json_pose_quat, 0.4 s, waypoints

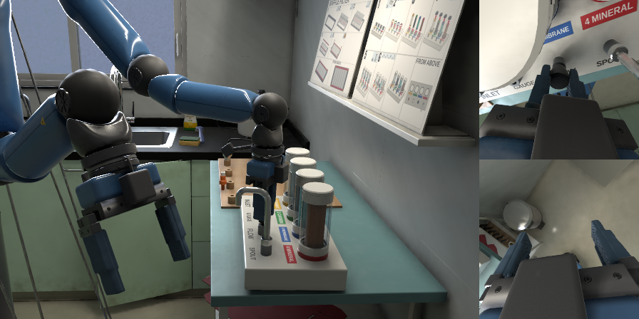R 377 -486 202, 34 -32 -88, -68 -73 0, 94. L 569 -97 106, -1 0 -100, -53 -85 0, 28. Base. Camera 455 -972 486, 6 96 -28, 100 -6 2
{"right": {"position": [0.377, -0.486, 0.202], "rotation": [0.090, 0.903, -0.354, 0.225], "gripper": 0.094}, "left": {"position": [0.569, -0.097, 0.106], "rotation": [0.001, 0.961, -0.277, -0.006], "gripper": 0.028}, "base": [0.000, 0.000, 0.000]}

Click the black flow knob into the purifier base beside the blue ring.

{"right": {"position": [0.376, -0.486, 0.202]}, "left": {"position": [0.568, -0.096, 0.095], "gripper": 0.020}}
